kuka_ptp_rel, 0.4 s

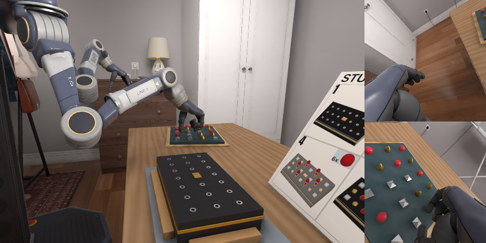R joints 63 37 -64 98 26 -76 14, 533 -318 43, 0 0 -100, 100 -7 0, 14, tips 18 26 106, 18 67 107, 6 43 74, -10 40 66, -22 39 60. L joints -59 59 65 135 -45 -108 -47, 402 175 194, 0 -1 -100, -100 0 0, 96, tips 15 12 123, 21 -106 124, 4 -106 125, -13 -107 122, -28 -104 102. Torso joints 454. Base. Camera 108 -942 248, 51 83 -21, 85 -52 0

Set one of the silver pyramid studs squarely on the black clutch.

R: PTP_REL {A1 0.18, A2 -1.17, A3 -0.50, A4 -0.92, A5 -1.25, A6 1.19, A7 -0.13}
